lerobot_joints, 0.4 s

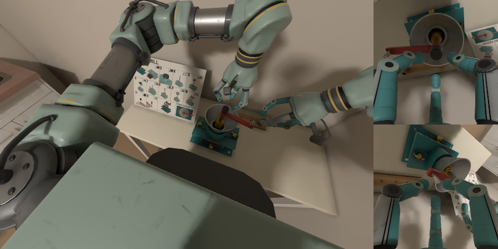R joints 59 45 -38 123 -123 115 125, 419 -139 278, 3 54 -84, 6 84 54, 26, tips 0 -21 146, 18 10 146, -18 10 146. L joints 97 13 -82 102 -123 122 154, 438 -3 300, 0 1 -100, -28 96 0, 42, tips 0 29 147, 25 -14 146, -25 -15 146. Torso joints 478. Base. Camera 91 24 640, 49 20 -85, 37 -93 0
{"right_j1.pos": 58.8, "right_j2.pos": 45.0, "right_j3.pos": -38.2, "right_j4.pos": 122.6, "right_j5.pos": -122.6, "right_j6.pos": 115.3, "right_j7.pos": 125.2, "right_grip.pos": 18, "right_thumb_x.pos": 0.0, "right_thumb_y.pos": -21.0, "right_thumb_z.pos": 146.4, "right_index_x.pos": 18.3, "right_index_y.pos": 10.5, "right_index_z.pos": 146.2, "right_middle_x.pos": -18.0, "right_middle_y.pos": 10.2, "right_middle_z.pos": 146.2, "left_j1.pos": 97.4, "left_j2.pos": 13.2, "left_j3.pos": -81.9, "left_j4.pos": 101.5, "left_j5.pos": -123.1, "left_j6.pos": 121.8, "left_j7.pos": 153.9, "left_grip.pos": 29, "left_thumb_x.pos": 0.0, "left_thumb_y.pos": 28.9, "left_thumb_z.pos": 146.5, "left_index_x.pos": 24.6, "left_index_y.pos": -14.5, "left_index_z.pos": 146.4, "left_middle_x.pos": -25.3, "left_middle_y.pos": -14.7, "left_middle_z.pos": 146.2, "t1.pos": 478.4, "forward.pos": 0.0, "left.pos": 0.0, "turn_left.pos": 0.0}

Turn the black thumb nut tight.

{"right_j1.pos": 57.6, "right_j2.pos": 43.8, "right_j3.pos": -39.4, "right_j4.pos": 123.0, "right_j5.pos": -124.3, "right_j6.pos": 114.2, "right_j7.pos": 126.0, "right_grip.pos": 19, "right_thumb_x.pos": 0.0, "right_thumb_y.pos": -21.2, "right_thumb_z.pos": 146.5, "right_index_x.pos": 18.6, "right_index_y.pos": 10.7, "right_index_z.pos": 146.3, "right_middle_x.pos": -18.3, "right_middle_y.pos": 10.4, "right_middle_z.pos": 146.3, "left_j1.pos": 95.6, "left_j2.pos": 13.7, "left_j3.pos": -82.6, "left_j4.pos": 102.5, "left_j5.pos": -124.3, "left_j6.pos": 120.6, "left_j7.pos": 154.8, "left_grip.pos": 30, "left_thumb_x.pos": 0.0, "left_thumb_y.pos": 29.0, "left_thumb_z.pos": 146.8, "left_index_x.pos": 25.0, "left_index_y.pos": -15.0, "left_index_z.pos": 146.6, "left_middle_x.pos": -25.3, "left_middle_y.pos": -15.0, "left_middle_z.pos": 146.3, "t1.pos": 478.4, "forward.pos": -0.1, "left.pos": -0.1, "turn_left.pos": 0.0}
